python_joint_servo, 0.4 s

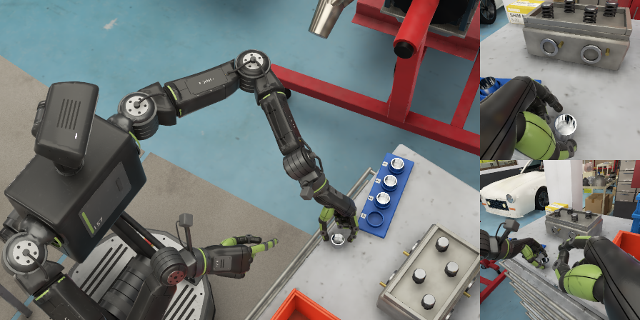R joints 62 13 -39 115 -129 81 -109, 451 89 1105, -7 71 -70, 96 24 15, 0, tips 33 78 95, 29 109 121, 6 40 64, -10 38 59, -22 38 54. L joints 84 63 -87 101 56 -49 92, 595 269 951, 27 -50 -82, -87 -49 1, 28, tips 15 -17 124, 15 -76 125, 6 -44 74, -10 -40 66, -22 -39 59. Torso joints 371. Camera 884 -449 2719, -31 38 -87, 84 55 -5
right.servo_j([1.086, 0.228, -0.687, 2.001, -2.257, 1.410, -1.907])
right.gripper.move(0.000)
right.move_thumb(0.033, 0.078, 0.095)
right.move_index(0.029, 0.109, 0.121)
right.move_middle(0.006, 0.040, 0.064)
right.move_ring(-0.010, 0.038, 0.059)
right.move_little(-0.022, 0.038, 0.054)
left.servo_j([1.463, 1.092, -1.515, 1.766, 0.977, -0.850, 1.613])
left.gripper.move(0.028)
left.move_thumb(0.015, -0.017, 0.124)
left.move_index(0.015, -0.076, 0.125)
left.move_middle(0.006, -0.044, 0.074)
left.move_ring(-0.010, -0.040, 0.066)
left.move_little(-0.022, -0.039, 0.059)
torso.move(0.371)

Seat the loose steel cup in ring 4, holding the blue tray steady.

right.move_little(-0.022, 0.037, 0.055)
left.servo_j([1.463, 1.093, -1.514, 1.773, 0.972, -0.853, 1.621])
left.gripper.move(0.021)
left.move_thumb(0.015, -0.022, 0.124)
left.move_index(0.015, -0.074, 0.125)
left.move_middle(0.006, -0.044, 0.075)
left.move_ring(-0.011, -0.040, 0.066)
left.move_little(-0.020, -0.039, 0.060)
